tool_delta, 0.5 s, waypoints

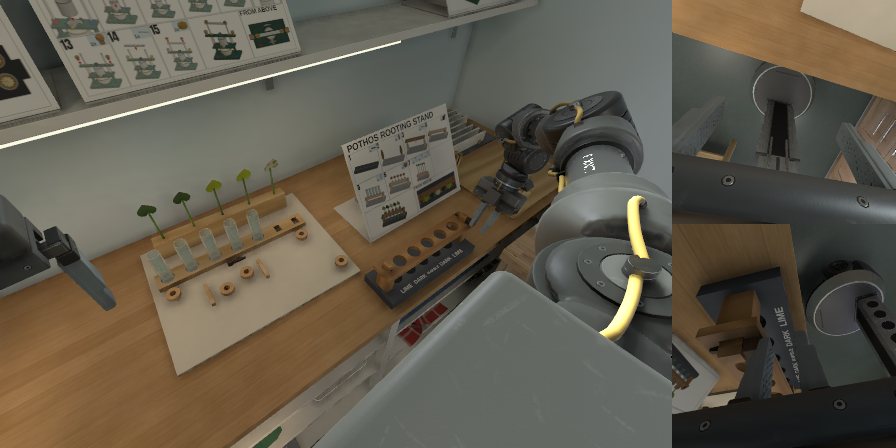R 383 618 589, -30 93 -22, 59 0 -81, 22. L -270 268 123, 0 100 0, 77 0 64, 110. Base. Head -40 46. Camera 1616, 0 72 69, 100 0 0

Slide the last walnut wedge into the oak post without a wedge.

R437486481496508491501 L500500500 B500500500
